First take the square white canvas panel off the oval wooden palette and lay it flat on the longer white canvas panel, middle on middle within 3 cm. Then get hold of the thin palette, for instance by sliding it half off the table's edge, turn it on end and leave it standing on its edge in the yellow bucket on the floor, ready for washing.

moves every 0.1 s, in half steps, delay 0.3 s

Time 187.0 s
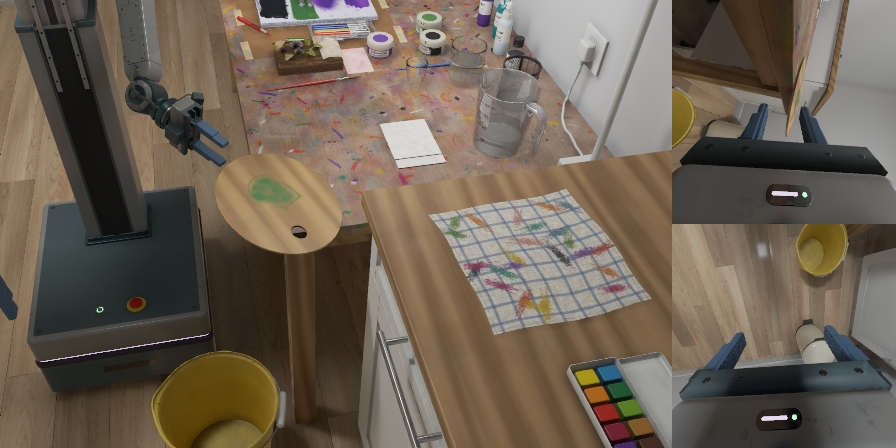C545 R381686387506600505598493519110e343627468 L447720520581520444519402492044e392642613

hold
L498496494
hold
hold
hold
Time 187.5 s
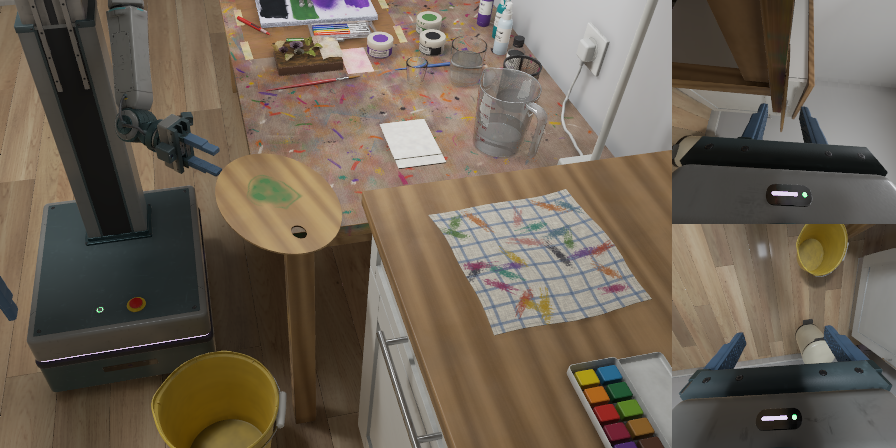C545 R382686387506600505598493519110e343627468 L445719513586500448500400500044e392649599

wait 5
L511498495
L523498488
L540498476
L551498472
L553498471
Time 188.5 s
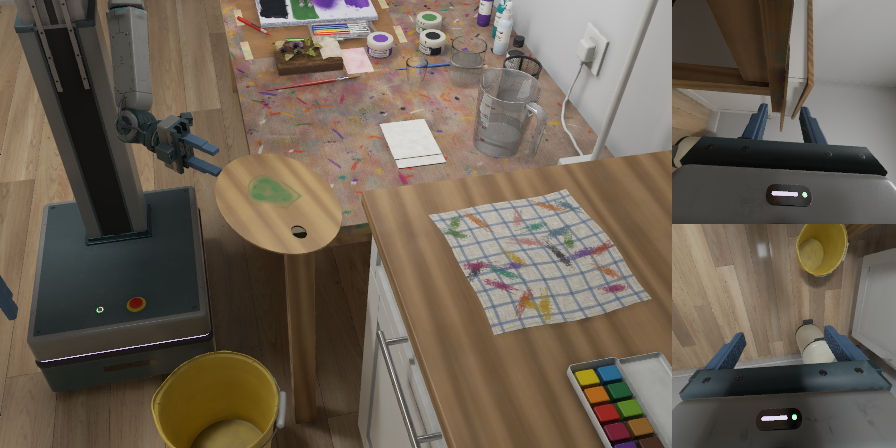C545 R381686388506600505598493519110e343627468 L446719513586500449500400500044e392649599

L545496474
L533498481
L525496487
hold
hold
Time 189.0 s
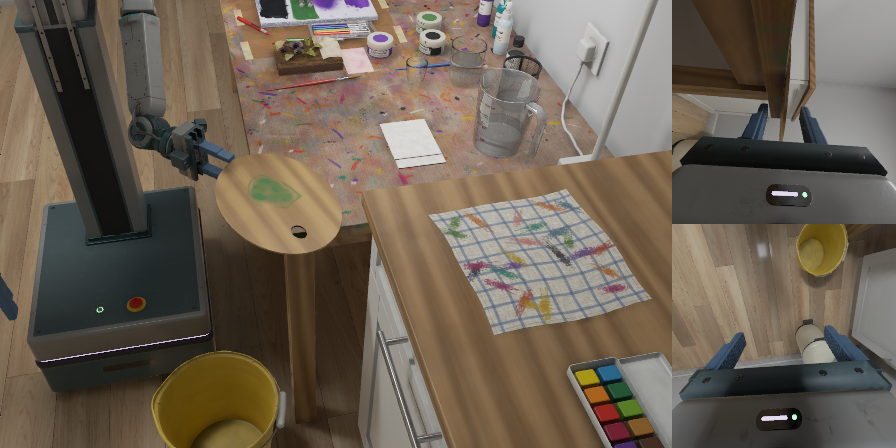C545 R382686387506600505598493519110e343627468 L455719508586500449500400500044e398652596

L502498499
L500498500499500498460
L498498501499500498460
L499498503500500500460
hold
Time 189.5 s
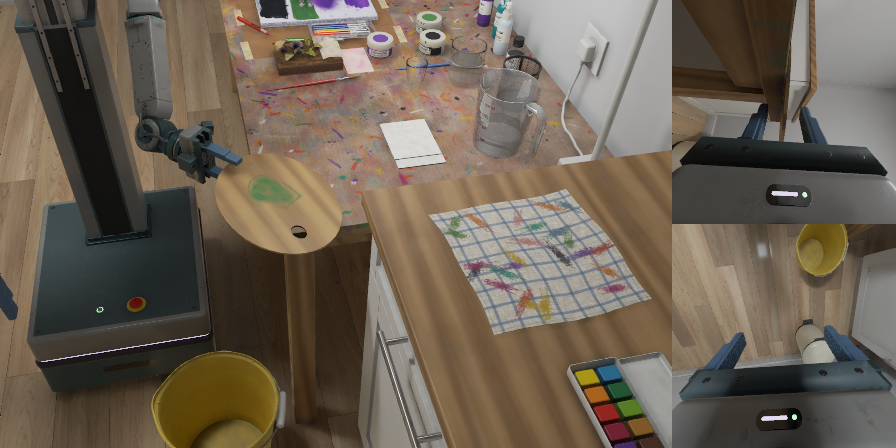C545 R382686387506600505598493519110e343627468 L458719506586500449500400500044e401653595

L499498503500500500467
hold
hold
L498492501
L498484501
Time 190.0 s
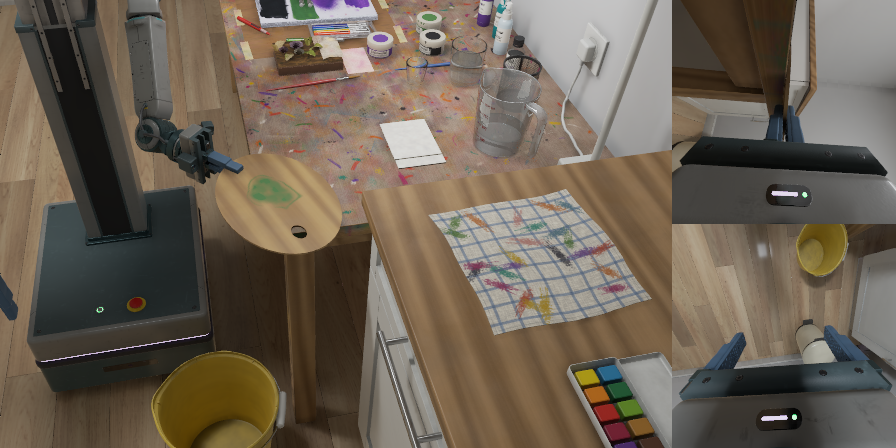C545 R382686388506600505598493519110e343627468 L458719506586500449500400500004e401653595

L493470505
L488458507
L484456509
L484462509
L490474507
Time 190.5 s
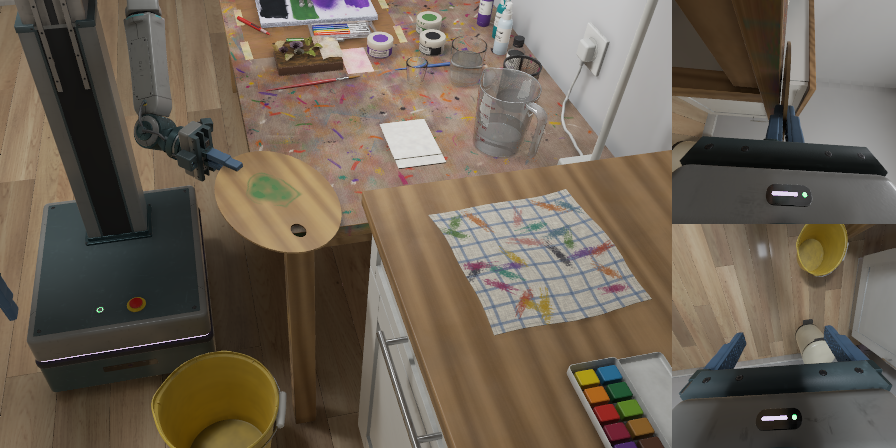C545 R382686387506600505598493519110e343627468 L458717506586501449500400499004e400652597

hold
L497492503
hold
hold
hold
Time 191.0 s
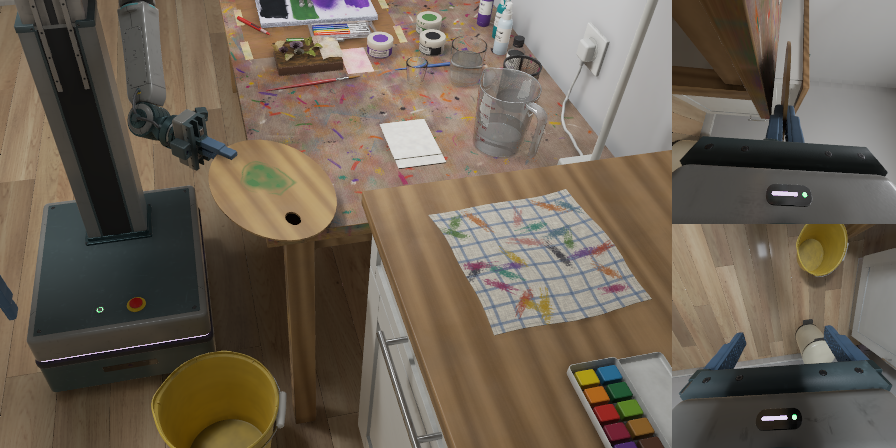C545 R382686388506600505598493519110e343627468 L455711507586501449500400499004e396650601

hold
L497492493503502497500
L496488480508506494500
L491480458518512492500
L487474440527518491500
L485472424533524490500
L483472416536526489500
L485478409538526488500
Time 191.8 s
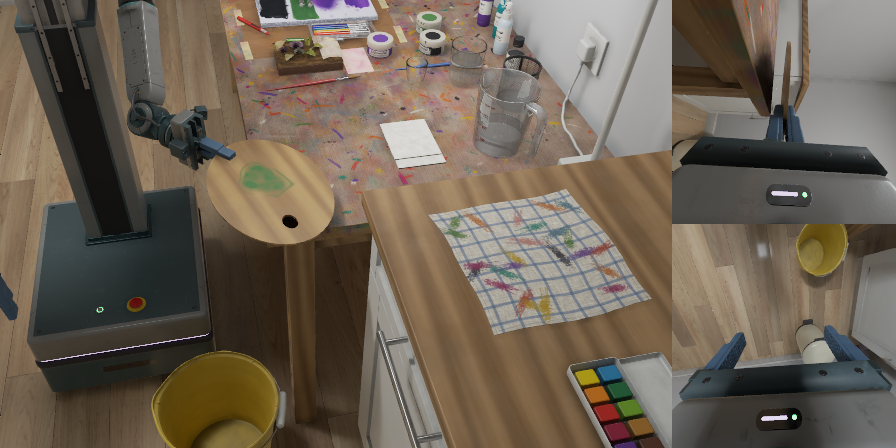C545 R382686387506600505598493519110e343627468 L455710504584501446498400495004e396650601

L485484404540526487500
L488496401542526486500
L489508398543524488500
L493528398544522490500
L493548403544520492500
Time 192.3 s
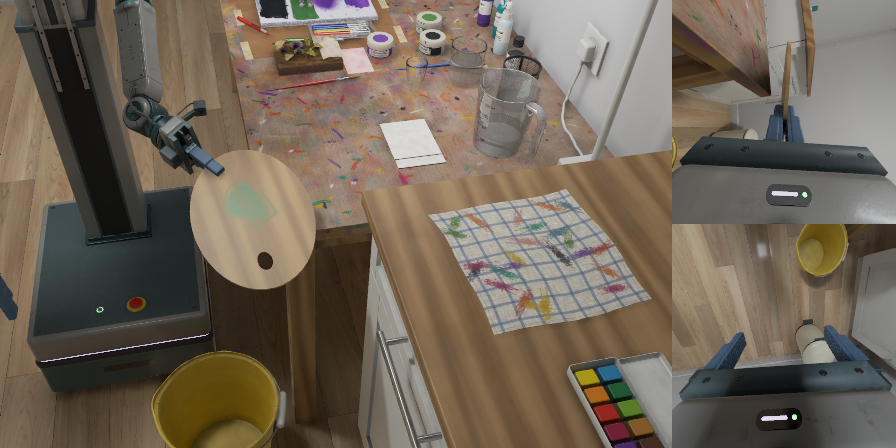C545 R382686388506600505598493519110e343627468 L452706487575512434488405470004e395651598

L494572411545518494500
L493590423547514497500
L491602439546512502500
L489610455548508505500
L485612471549508507500
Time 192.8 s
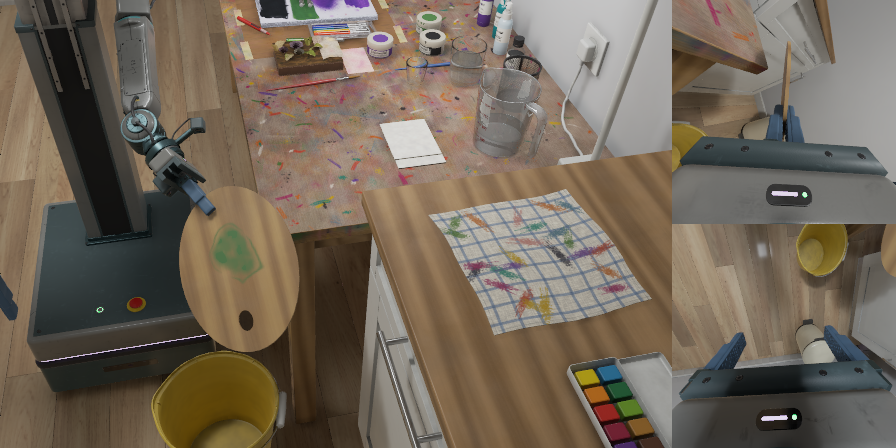C545 R382686387506600505598493519110e343627468 L450713467565529430476420445004e398656585

L481610482548506510500
L479604492549506512500
L477600497548506514500
L476594504548506514500
L475590507548508514500
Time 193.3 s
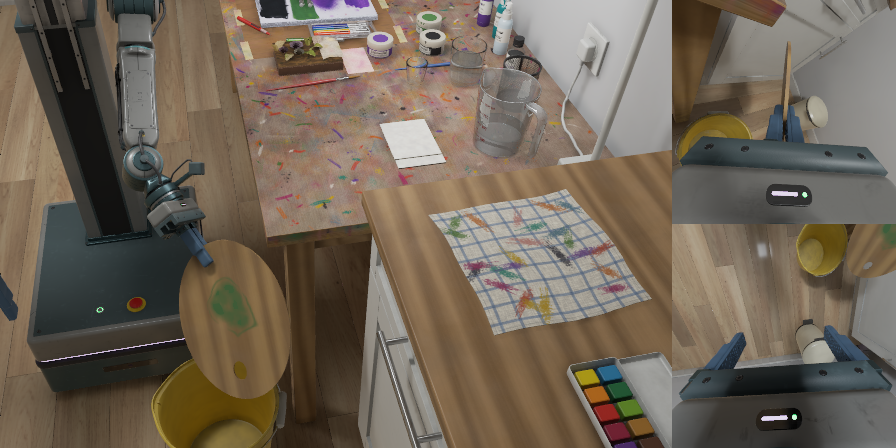C545 R382686387506600505598493519110e343627468 L448736458560554441474443422004e403660567

L472584512546508515500
L471580513547508517500
L470574515545510518500
L471566515542510517500
L478552514534508514500
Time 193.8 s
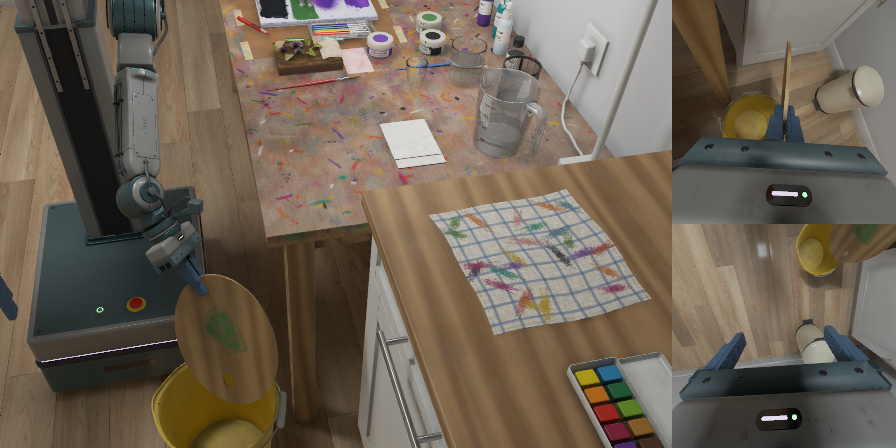C545 R382686387506600505598493519110e343627468 L443756458551576461474470408004e406660552

L483534512524506509500
L491518508513504505500
hold
hold
hold
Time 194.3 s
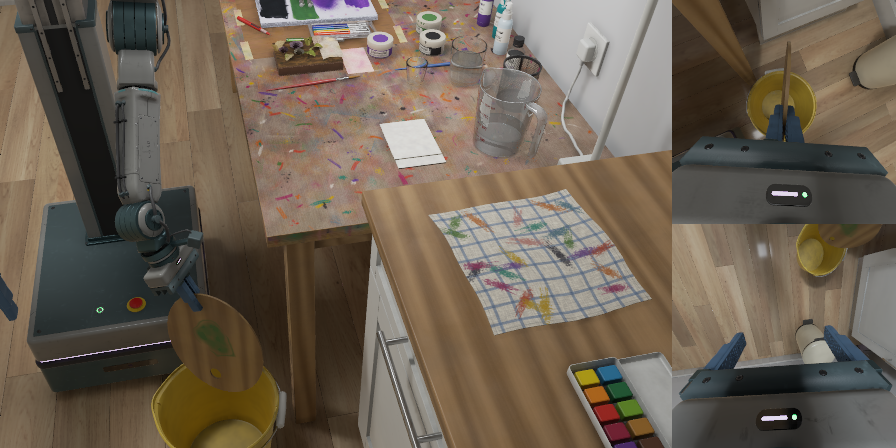C545 R382686387506600505598493519110e343627469 L438770460541589481471493405004e411658537

L500496500500500500500
hold
hold
L498496501500500500500
hold
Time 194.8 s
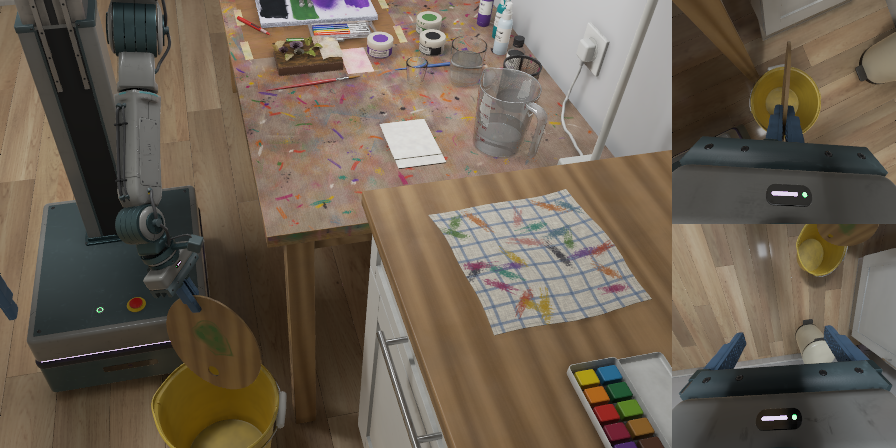C545 R382686388506600505598493519110e343627469 L437771461540590483470495405004e411658535

R499498503 L498498501
R499504503e500504496 L498504501e502506495
R499514503e500514496 L500514500e503516497
R499526503e500526496 L501524502500500500500e501530497
R499538503e500538496 L501536502e501540497
R499548503e500544496 L499546503e502548495
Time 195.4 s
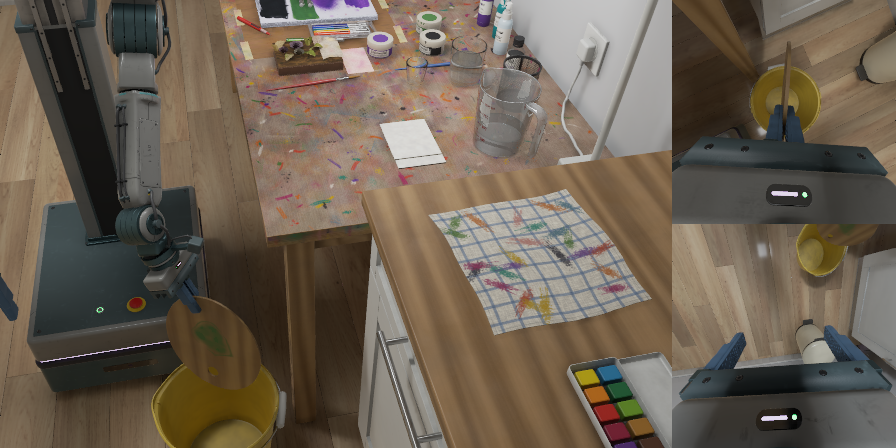C545 R382687387506600505598493519110e343627468 L437772461540590483470496405004e411658535

R499558503e499548494 L498558501e504550485
R498564501e499550494 L500562500e507550480
R498560501e499550494 L500560500e506552484
R498554501e500552496 L499554503e503554492
R499550503e500552496 L499552503e501554497
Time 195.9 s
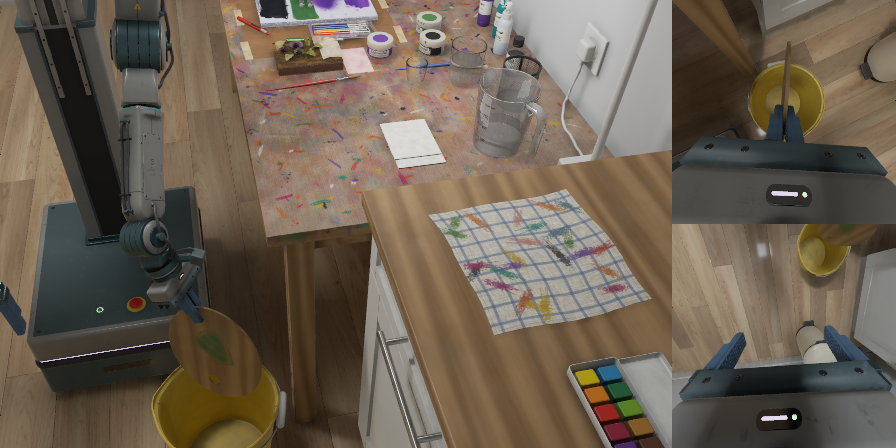C545 R382696388506600505598493519110e343635468 L437781461539590483470496405004e412666534

R499552503e500552496 L499552503e500554496
R499554503e500552496 L498552501e502554495
R499552503e500552496 L500550500e501556497
R498552501e500552496 L500552500e500554496
R499552503e500552496 L498552501e501556497
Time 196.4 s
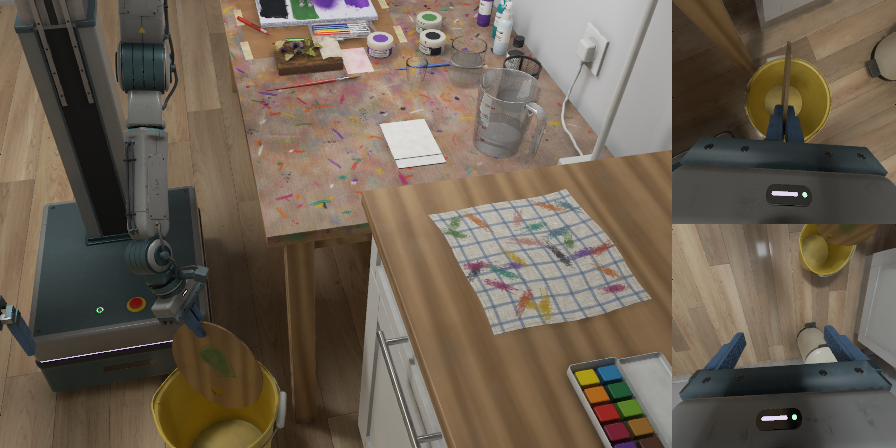C545 R382708388506600505598493519110e343646468 L437793461539590483470496405004e412676533

R499554503e500552496 L499554503e502556495
R499552503e500552496 L498550501e501556497
R499550503e500552496 L498550501e500556500
R499552503e500552496 L500550500e501556497
R499550503e500552496 L501550502e500556500
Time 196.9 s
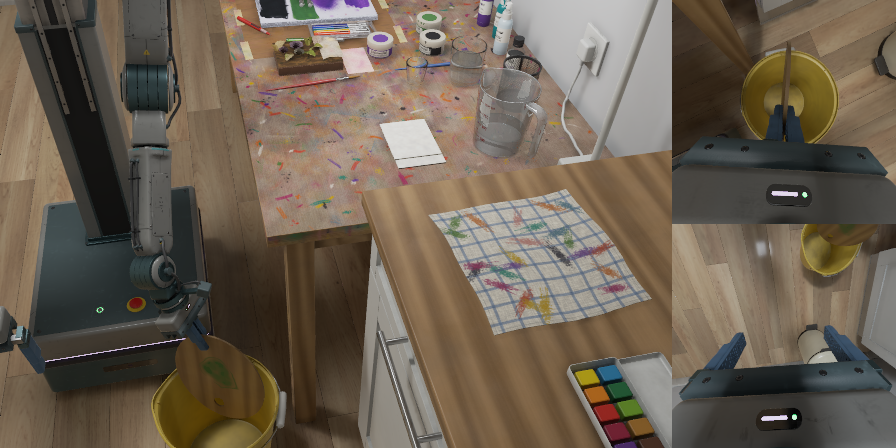C545 R382720388506600505598493519110e343657468 L437804461539590483470496405004e412688532

R499552503e500552496 L501552502e501554497
R498552501e500552496 L501552502e502554495
R498552501e500552496 L499550503e501554497
R498550501e500550496 L500548500e501554497
R499552503e500550496 L498550501e500554496
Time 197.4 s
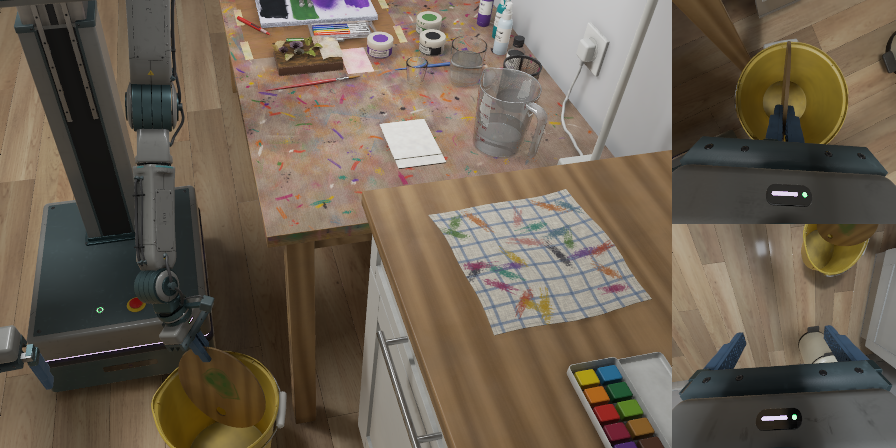C545 R382731388506600505598493519110e343669468 L437815461539590483470496405004e412699533

R499550503e500552496 L498550501e501554497
R499550503e500552496 L498550501e501554497
R499550503e500552496 L500550500e501554497
R499552503e500552496 L501552502e501554497
R499552503e500552496 L501550502e501556497
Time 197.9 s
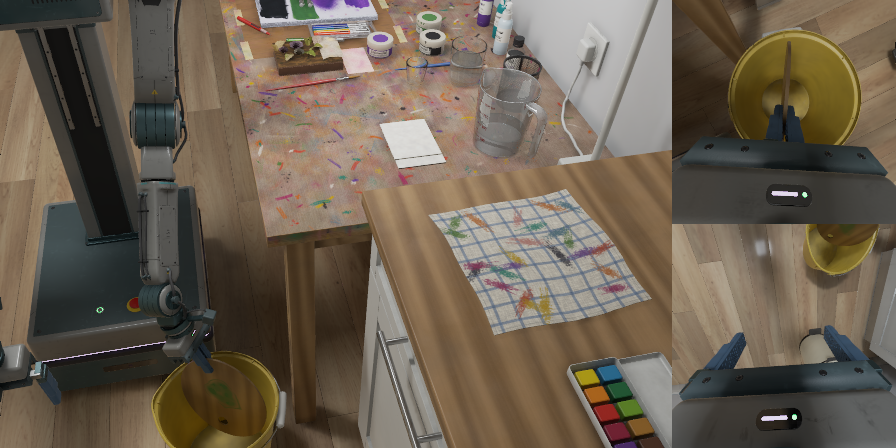C545 R382742388506600505598493519110e343680468 L437826461539590483470496405004e412710532

R498548501e500552496 L500546500e500556504
R498538501e501552497 L500538500e496558515
R498526501e501540497 L498528501e496546511
R499514503e501524497 Le498528505
R501506502
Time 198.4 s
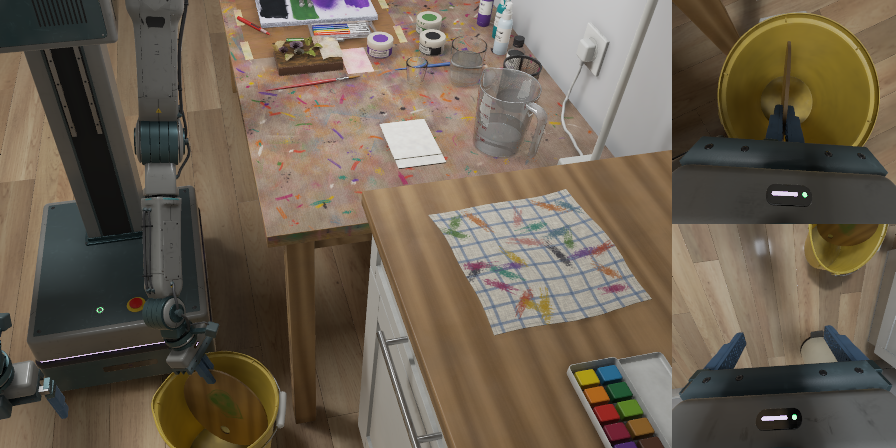C545 R381752388506600505598493519110e343691468 L437837461539590483470496405004e412721533

hold
hold
hold
hold
L501498502
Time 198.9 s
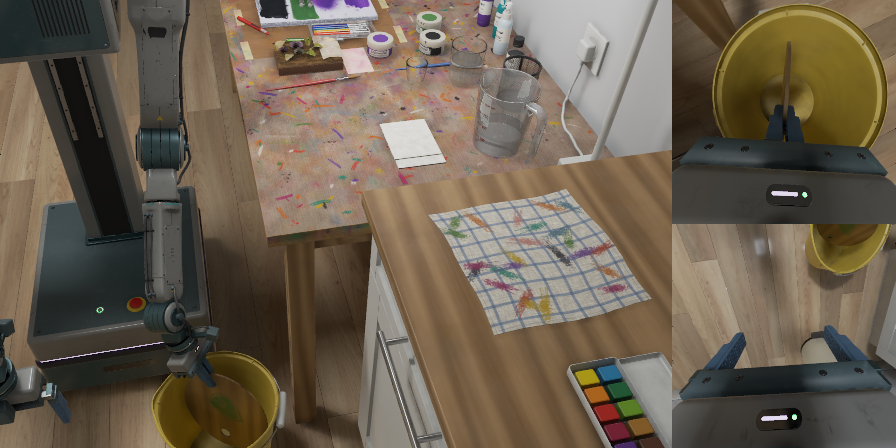C545 R382755387506600505598493519110e343696468 L437840461539590483470496405004e411727535

L502500504
L502504504
L502506506
L501506508
L502508510
L501508508
L503508507500498500500
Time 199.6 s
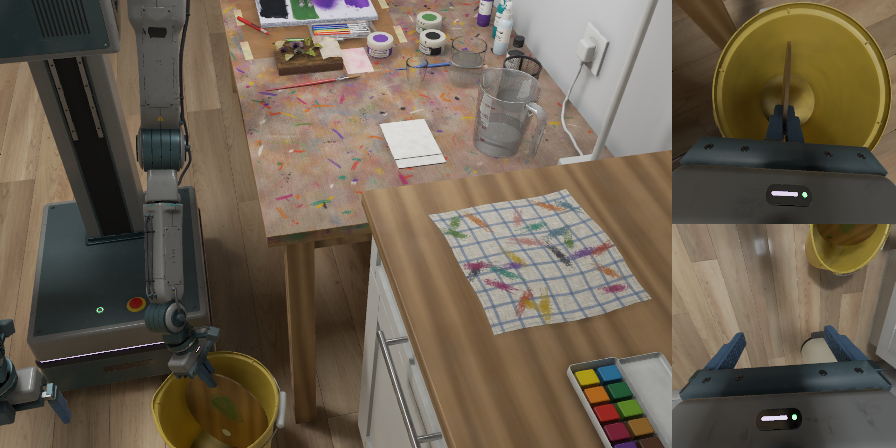C545 R382755387506600505598493519110e343696468 L438841461539590483470496405004e412727534

L502508506
L502510506
L500510504
L499510503
L499496503
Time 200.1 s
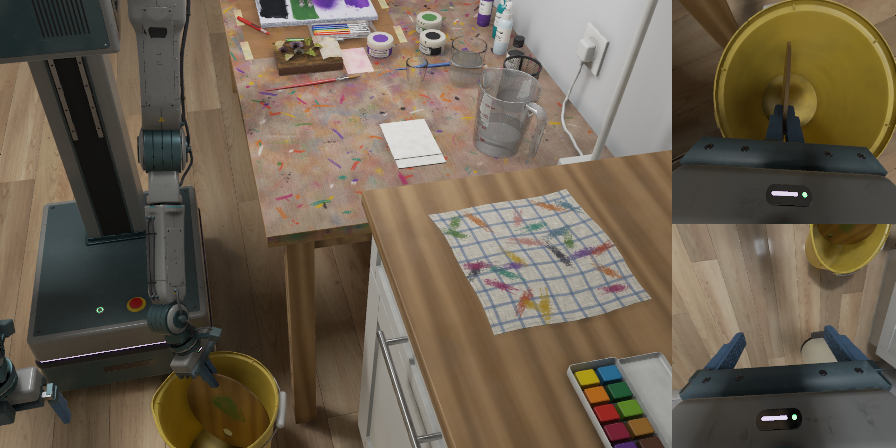C545 R382755387506600505598493519110e343696468 L438843463539590484471496405004e413726533

hold
hold
hold
hold
hold
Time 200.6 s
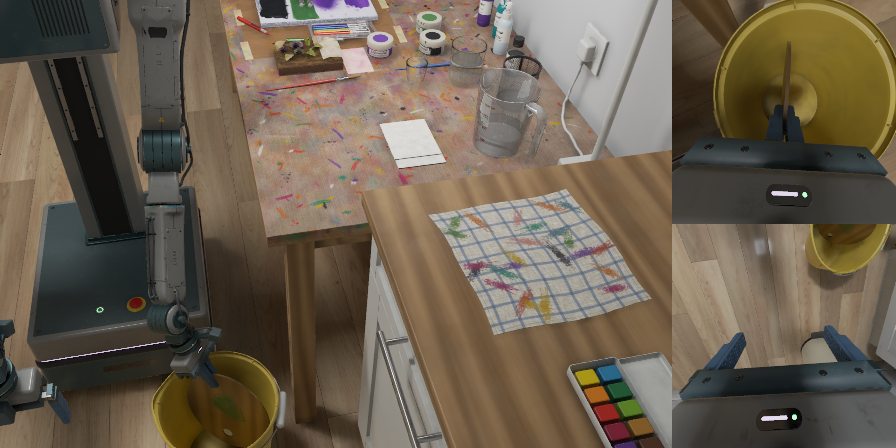C545 R382756387506600505598493519110e343696468 L438844463540590484471496404004e413726532

L501496506498500501500
L503496512496500502540
L503496512496500502540
L501496508496500502540
L501496502498500501540
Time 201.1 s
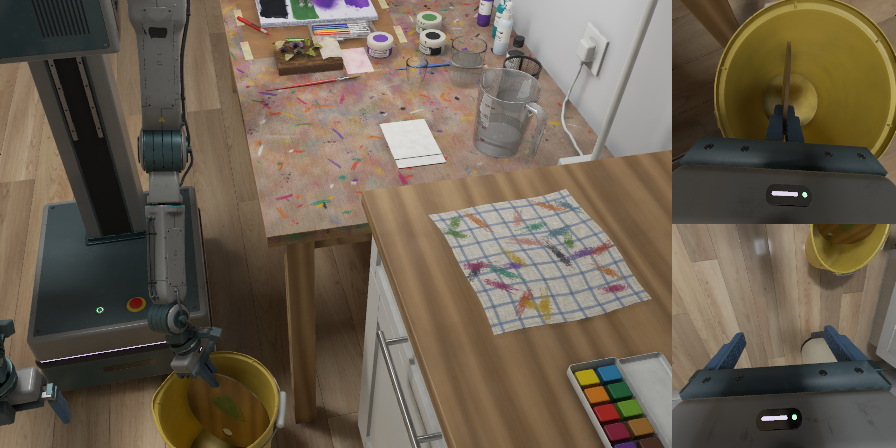C545 R382755387506600505598493519110e343696468 L438844463539591483471495405004e413726533

L501498502500500500540
L501498502500500500527
hold
hold
L498498501
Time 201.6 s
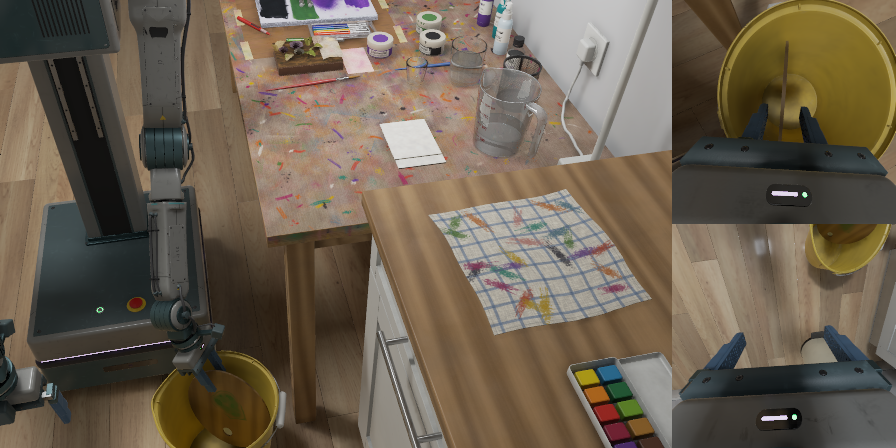C545 R382755388506600505598493519110e343696468 L439844464538591482471493405044e413727536

hold
L498496501
L494488502
L489476505
L482456508
L474438511
